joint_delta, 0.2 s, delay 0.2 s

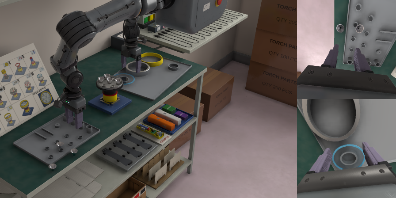R joints 76 26 -125 90 -48 -12 65, 409 -166 65, -1 0 -100, -100 2 1, 84. L joints 73 89 -122 118 -45 -21 14, 229 452 130, 0 0 -100, 99 -10 0, 43. Torso joints 592. Base. Camera -791 1467 1125, 47 -71 -53, -82 -57 4

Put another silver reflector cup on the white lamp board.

L454532496353579612432500 B500500500
